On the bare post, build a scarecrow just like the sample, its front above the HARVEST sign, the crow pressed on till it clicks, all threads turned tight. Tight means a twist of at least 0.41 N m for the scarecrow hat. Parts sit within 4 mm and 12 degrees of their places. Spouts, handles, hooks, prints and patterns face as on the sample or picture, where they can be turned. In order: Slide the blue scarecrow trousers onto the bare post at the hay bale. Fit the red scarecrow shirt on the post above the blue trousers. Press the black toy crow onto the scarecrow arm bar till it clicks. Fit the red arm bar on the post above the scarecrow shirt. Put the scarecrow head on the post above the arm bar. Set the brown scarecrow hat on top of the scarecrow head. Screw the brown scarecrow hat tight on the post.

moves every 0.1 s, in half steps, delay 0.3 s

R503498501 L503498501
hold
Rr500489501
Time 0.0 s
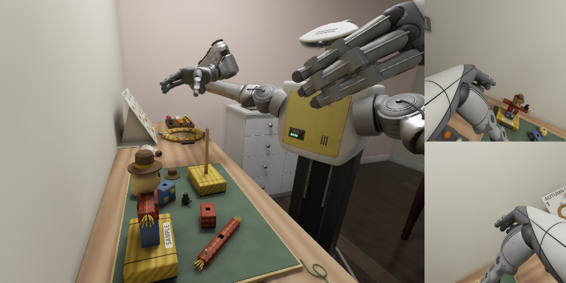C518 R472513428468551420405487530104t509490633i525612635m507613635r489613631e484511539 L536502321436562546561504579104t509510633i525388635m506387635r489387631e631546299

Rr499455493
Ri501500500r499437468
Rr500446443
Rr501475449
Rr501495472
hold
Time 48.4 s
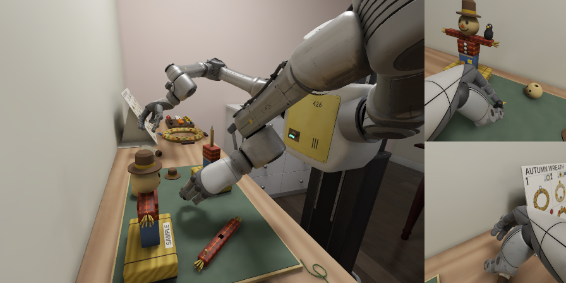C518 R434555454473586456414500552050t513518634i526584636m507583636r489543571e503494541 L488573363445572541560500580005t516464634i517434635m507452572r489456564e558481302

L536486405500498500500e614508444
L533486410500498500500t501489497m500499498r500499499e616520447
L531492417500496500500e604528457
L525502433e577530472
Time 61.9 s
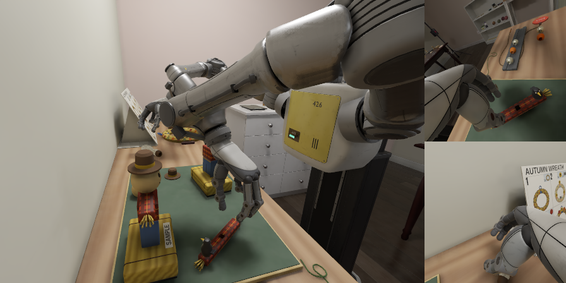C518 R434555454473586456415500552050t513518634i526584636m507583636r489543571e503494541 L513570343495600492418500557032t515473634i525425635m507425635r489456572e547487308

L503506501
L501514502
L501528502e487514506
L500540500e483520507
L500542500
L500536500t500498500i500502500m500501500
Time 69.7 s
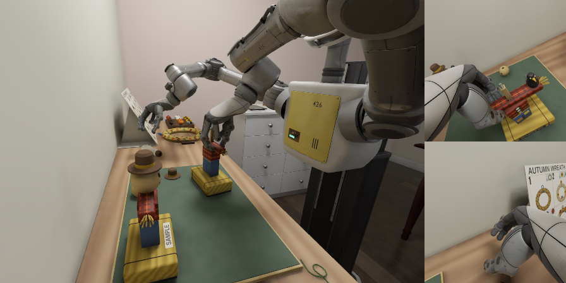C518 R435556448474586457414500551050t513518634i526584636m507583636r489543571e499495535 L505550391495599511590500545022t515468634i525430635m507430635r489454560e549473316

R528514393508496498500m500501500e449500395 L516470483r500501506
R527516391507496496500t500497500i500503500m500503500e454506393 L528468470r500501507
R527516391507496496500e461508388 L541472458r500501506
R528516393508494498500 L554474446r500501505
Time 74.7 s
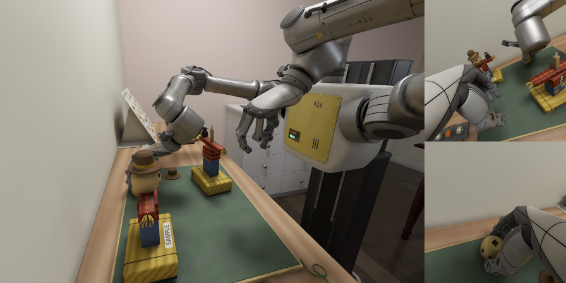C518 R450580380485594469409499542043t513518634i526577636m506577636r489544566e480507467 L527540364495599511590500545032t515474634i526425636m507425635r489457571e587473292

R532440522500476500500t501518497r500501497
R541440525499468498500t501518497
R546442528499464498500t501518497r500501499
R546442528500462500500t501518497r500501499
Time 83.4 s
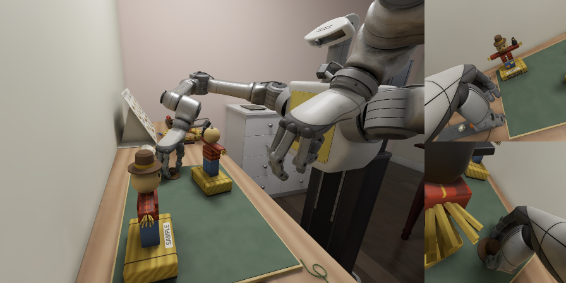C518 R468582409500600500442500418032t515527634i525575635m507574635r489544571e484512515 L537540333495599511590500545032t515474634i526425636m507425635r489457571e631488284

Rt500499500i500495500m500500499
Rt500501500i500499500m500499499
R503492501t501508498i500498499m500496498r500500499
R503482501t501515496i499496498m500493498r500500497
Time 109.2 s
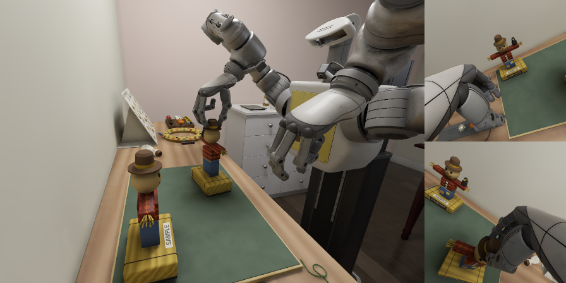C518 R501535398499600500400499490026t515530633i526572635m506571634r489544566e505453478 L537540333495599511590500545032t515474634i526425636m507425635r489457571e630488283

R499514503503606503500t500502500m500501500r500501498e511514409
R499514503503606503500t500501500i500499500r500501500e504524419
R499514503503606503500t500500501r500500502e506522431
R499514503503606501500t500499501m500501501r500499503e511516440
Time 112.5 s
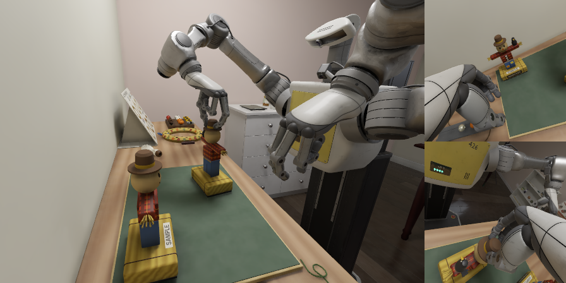C518 R501535397502600498587498450022t516531633i527570635m506568634r489546560e500459485 L537540333494599511590500545032t515474634i526425636m507425635r489457571e630488284

R500534506502602499500t505539483e528478565
R499534504500606500500t505539483e536472554
R499534504497574499500t505539483e524480530
R499534504499532498500t505539483e505498509
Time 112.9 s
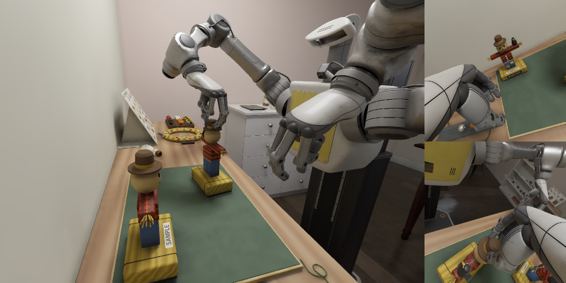C518 R501535397501600498570498429022t516532633i527570635m506568634r489547560e503456491 L537540333494599511590500544032t515474634i526425636m507425635r489457571e630488284

Rt505539483e489510499
Rt505539483
Rt504534487i496481494m500485493
R501528502t501515496i498492498m500494498
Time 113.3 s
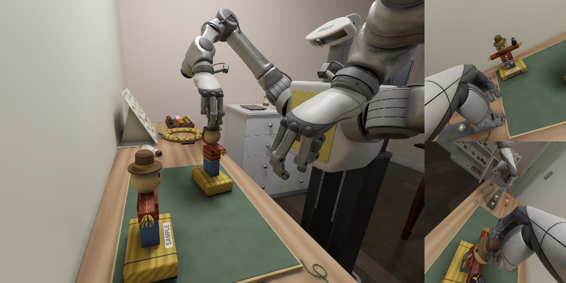C518 R501535397500600498526498403022t516531633i527570635m506568634r489547560e510450498 L537540333494599511590500545032t515474634i526425636m507425635r489457571e630488283

R501520502t500499500i501500500m500499500
R501512502i500501500m500501500
R503506503t500499500i500501500
R503498503t500499500i500502500m500501500
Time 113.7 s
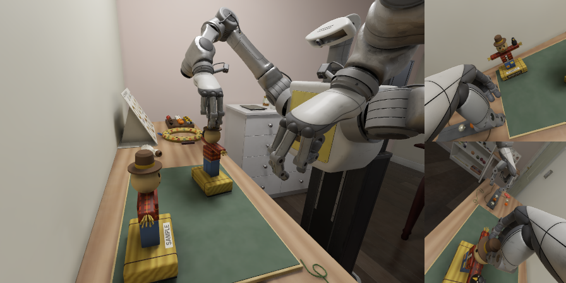C518 R501535397500600498526498403023t515531633i527570635m506569634r489547560e510450498 L537540333495599511590500545032t515474634i526425636m507425635r489457571e630488283

R503492503500498500500t500498500i500503500m500502500
R503490503500466500500t499495500i500507500m500507500r500499502
R503494501500424500500t499493501i499507500m500509500r500497506
R499500503499398498500t499495501i499504500r500497507
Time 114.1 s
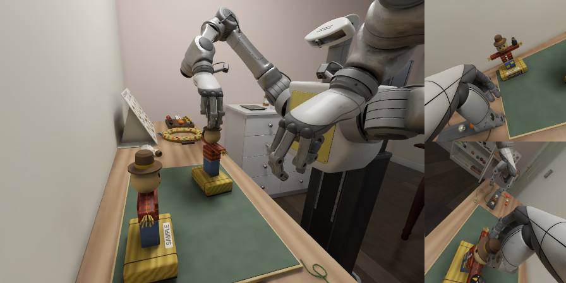C518 R501535397501600498527498404027t515528633i527573635m506571635r489547560e511449498 L537540333495599511590500545032t515474634i526425636m507425635r489457571e631488284

R498502501499392498500m501503501r500498507e443552425
R500500500501392497500r500499505
R504498501502392499500r500500504
R503498501502392499500r500500502
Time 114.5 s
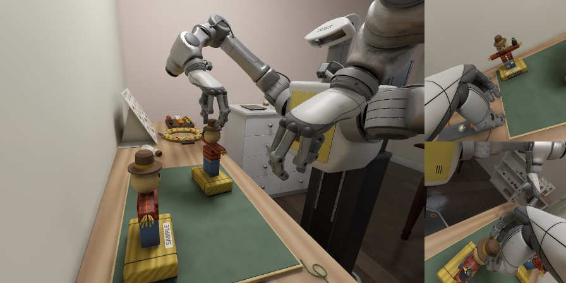C518 R501534398501600498573498432041t514522634i526579635m506579635r489544566e503457494 L537540333495599511589500545032t515474634i526425636m507425635r489457571e631488284

R503500501502392499500e491528396
R501500502502392499500
R503500501502392499500e509514407
R503500501503392501500
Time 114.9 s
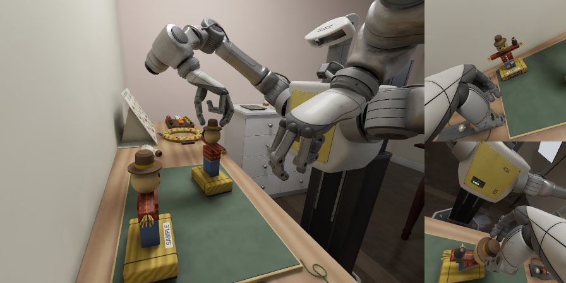C518 R501534397502600499600498505041t514522634i526579635m507579635r489544571e496465475 L537540333495599511589500545032t515474634i526425636m507425635r489457571e631488284

R503498501503392501500e522496430
R503498501503392501500e548466437
R503498501503392503500e569438447
R505496503503392503500e569436466
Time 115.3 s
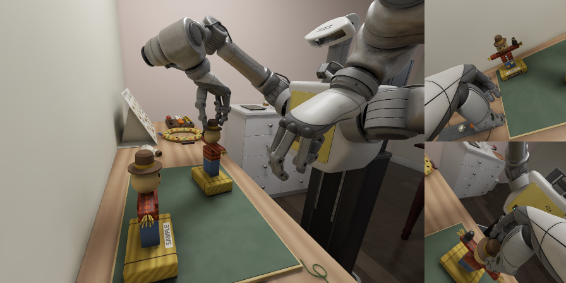C518 R501534397502600501559498581041t514522634i526579635m507579635r489544571e498467455 L537540333495599511590500545032t515474634i526425636m507425635r489457571e631488284

R504496505501392502500e548450492
R501498504501392502500
R501498504501392502500
R501496504501392502500e508474546
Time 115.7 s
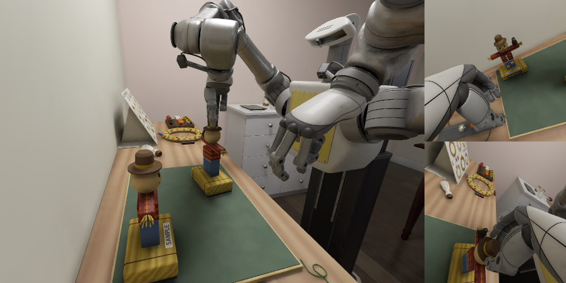C518 R502534397500600502483498599041t514522634i526579635m507579635r489544571e511454450 L537540333494599512590500545032t515474634i526425636m507425635r489457571e630488284

R503496503501392502500
R503498503500392500500
R501498504500394500500
R501498504498394501500
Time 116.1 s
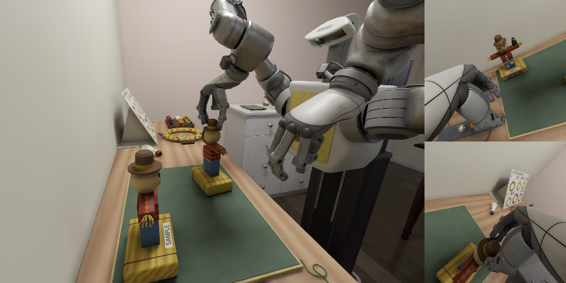C518 R501534397498600502424497565041t514522634i526579635m507579635r489544571e512450456 L537540333495599512590500544032t515474634i526425636m507425635r489457571e630488284

R501498504497394499500
R501500504497394499500
R501500504497392499500m500499500
R501500504497392499500t501504501i500497501m500495500e463574610
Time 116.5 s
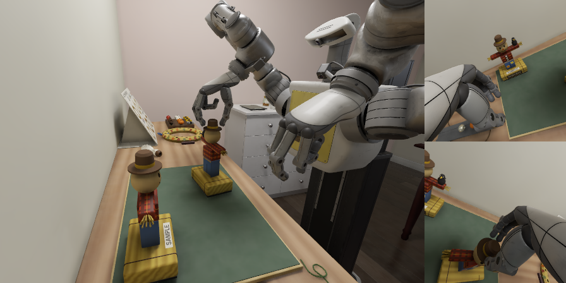C518 R501534397497600500400497491041t514522634i526579635m507579635r489544571e508450474 L537540333495599512590500545032t515474634i526425636m507425635r489457571e630488284

R499500504497396499500t501505501i500495501m500494500
R499502503497430499500t501508500i500492500m500492500
R499506503497472499500t501509500i500490500m500491500
R503512501t502510500i500493500m500494500
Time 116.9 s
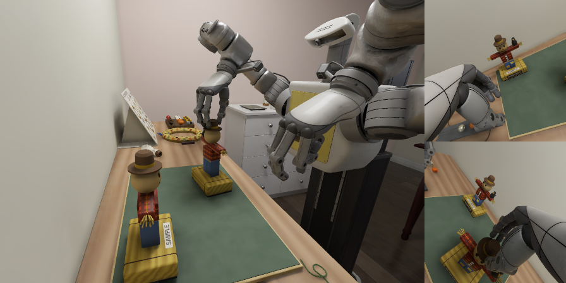C518 R502534397498600499445498417035t514525634i526576636m507575636r489544571e497466503 L537540333495599511590500545032t515474634i526425636m507425635r489457571e631488284

R503518501499500498500t500499500i499499500m500497500
R503526501t501513496i498493497m499494497r500500499
R501536502499504498500t503529489i497484494m499486493r500500497
R501536502499530498500t505542481i497477491m499480489
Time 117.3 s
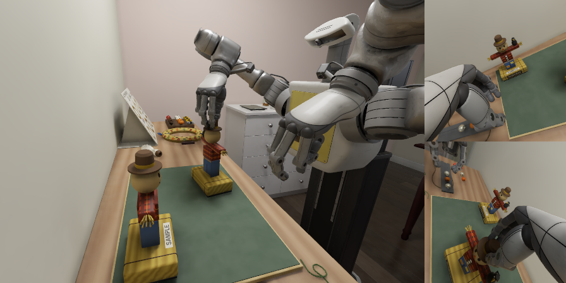C518 R501534397498600498456497410025t515529635i526571637m507569636r489544571e495471506 L537540333494599511590500545032t515474634i526425636m507425635r489457571e631488284

R503536501499564498500t505542481m499480490r500500497e514456445
R503534501500584500500t505541482r500500497e521444420
R503534501501590502500t505540482r500500497e520450404
R502534499501590502500t505540482r500500497e519458392
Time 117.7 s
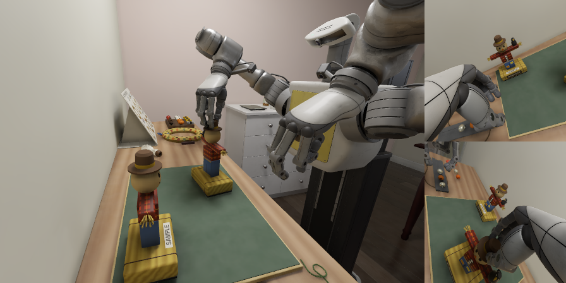C518 R501535398499600498438498421022t515531633i526570635m507568635r489544568e497466501 L537540334495599511590500545032t515474634i526425636m507425635r489457571e630488284

R500534500501588502500t505540482m500481491r500501497e518468390
R500532500501562502500t505540482r500501497e511482415
Rt505540482r500501497
Rt505540482r500501498
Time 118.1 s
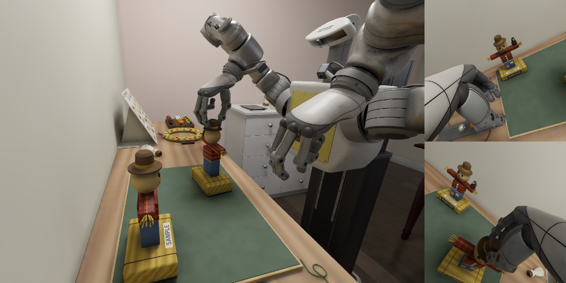C518 R502535398498600499404498473022t515531633i527570635m506568634r489544564e503455483 L537540333494599511590500545032t515474634i526425636m507425635r489457571e630488283

Rt505540482
R499532498503506501500t505540482r500502499
R499534498503536501500t505540482
R499534498501574502500t505540482
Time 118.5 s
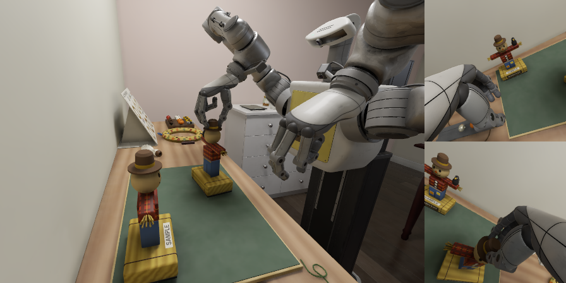C518 R502535398498600499401498483022t515531633i527570635m507568635r489545561e504454480 L537540333494599511590500545032t515474634i526425636m507425635r489457571e630488283

R499534498503596501500t505540482e517500392
R499534498503598501500t505540482e516508397
R497532499503570501500t505540482
R497532499503532501500t505540482
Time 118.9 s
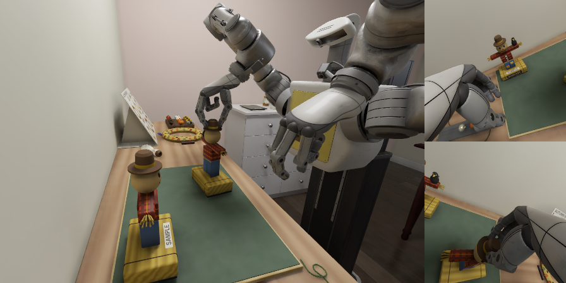C518 R502535398498600500403498526022t515531633i527570635m507568635r489547560e506452468 L537540333494599511590500545032t515474634i526425636m507425635r489457571e630488283

Rt505540482
Rt505540482
R496532499t504534487i496481494m498483493
R496526499t501515496i498492498m499493497
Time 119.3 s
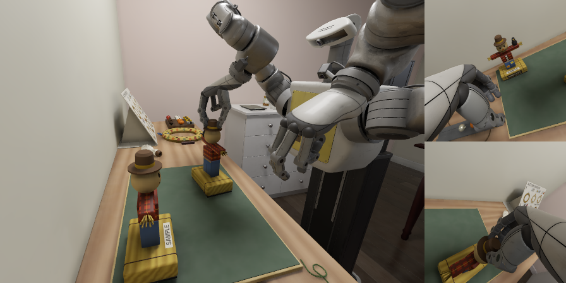C518 R502535398498600500415498552021t516532633i527570635m508568635r489547560e508453461 L537539333494599511590500545032t515474634i526425636m507425635r489457571e630488283

R496518499t500499500i500501500m501500500
R496510499m501501500
R496502501t500499500i500501500m501501500
R500496500i500501500m500501500
R503488501t500498500i500502500m500502500
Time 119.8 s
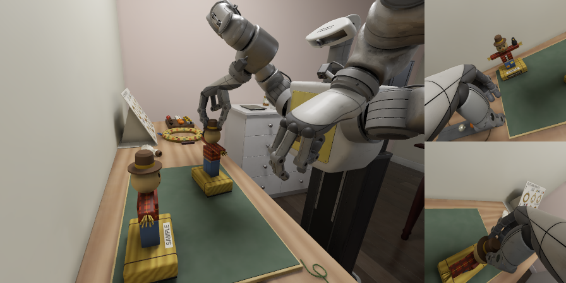C518 R502535397498600501415498553024t515530633i528571635m508569635r489547560e508453461 L537540333495599511590500545032t515474634i526425636m507425635r489457571e630488283

R503482503t499495500i500506500m500507500r500499502
R504478507t499492500i499509500m500510500r500498505
R505474511t499492501i499508500m499510500r500499506
R509468514t499495501i498505500r500499506
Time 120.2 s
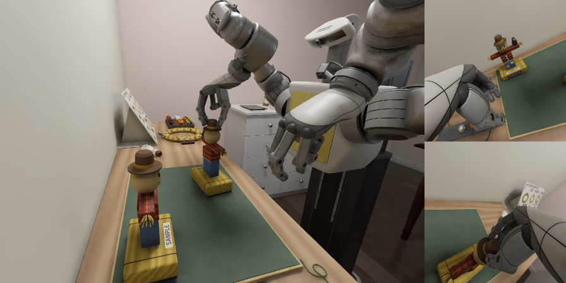C518 R501533397498600502416497553030t515527633i528574635m508572635r489547561e509452461 L537540333495599512590500545032t515474634i526425636m507425635r489457571e630488284

R518462526r500499505
R533458540r500498504
R548460554t500497500i500503500m500503500r500499503e522470545
R561466563t500499500i500501500m500501500e527470548
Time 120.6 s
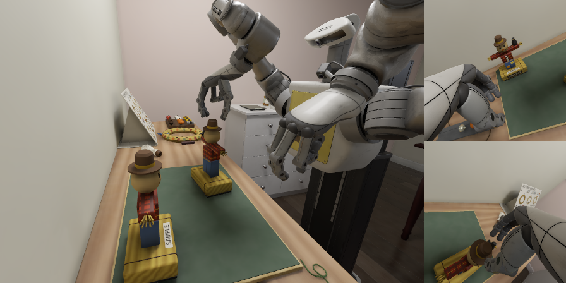C518 R503528399498600502416497554046t513519634i526582635m507582635r489545567e510450464 L537540333495599511590500545032t515474634i526425636m507425635r489457571e630488284

R571474560t499497500i500504500m500504500e528474542
R572482551t499494500i500506500m500506500e526478530
R565490541e522482516
R554498533e515486508
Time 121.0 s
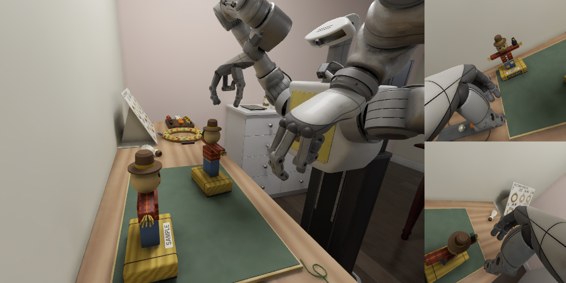C518 R515519412497600501416497554050t513518634i526584635m507584635r489544571e517442476 L537540333495599511590500545032t515474634i526425636m507425635r489457571e630488284

R541502523e509492503
R526502515e506496500
R513502509
hold
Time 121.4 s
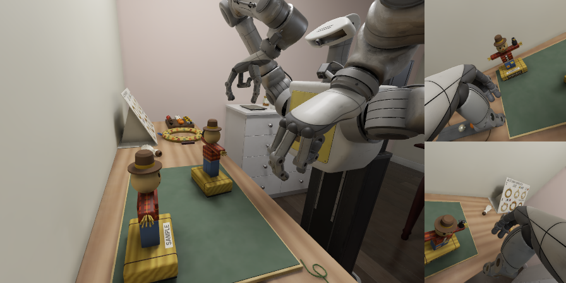C518 R527518419497600501416497554061t512512634i526589635m507590635r489544571e521439479 L537540333495599511590500545032t515474634i526425636m507425635r489457571e630488284

hold
hold
hold
hold
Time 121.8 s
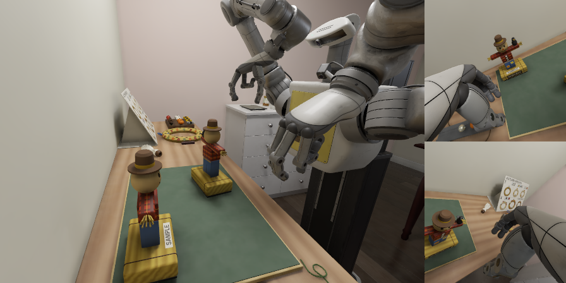C518 R528518420497600502416497554061t512512634i526589635m507590635r489544571e522438479 L537540333495599511590500545032t515474634i526425636m507425635r489457571e630488284

hold
hold
hold
hold
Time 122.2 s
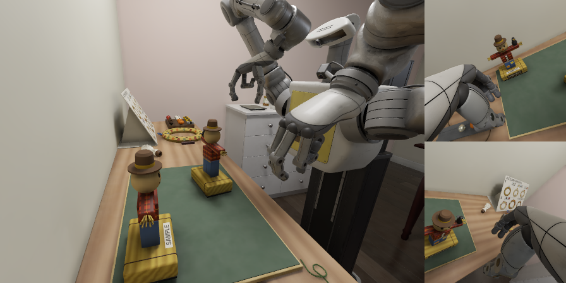C518 R528518420498600502416497554061t512512634i526589635m507590635r489544571e522438479 L537540333495599511590500545032t515474634i526425636m507425635r489457571e630488284

hold
hold
hold
hold
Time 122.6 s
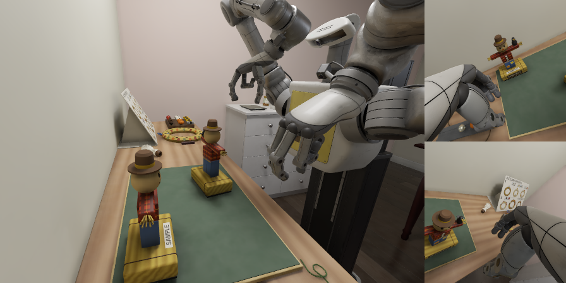C518 R528518420498600502416497554061t512512634i526589635m507590635r489544571e522438479 L537540333495599511590500545032t515474634i526425636m507425635r489457571e630488284

done
